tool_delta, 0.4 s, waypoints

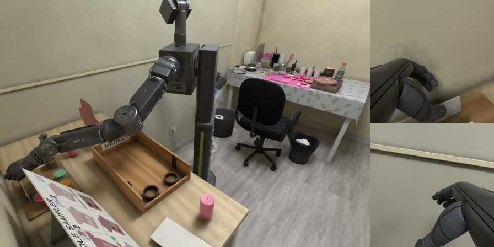R -129 478 1604, -62 76 -19, -60 -30 74, 81, tips 13 -10 103, 18 89 104, 3 90 105, -10 90 102, -24 88 86. L -644 581 580, -48 85 23, 67 18 72, 32, tips 13 -17 104, 20 -62 105, 5 -62 105, -8 -34 56, -18 -33 50. Base. Camera 682, 1 51 86, 100 -1 0

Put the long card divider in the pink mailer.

R500500500t500500500i500500500m500500500r500500500l500500500 L499494508500499501501t500500500i500500500m500501500r500500500l500500500 B500500500
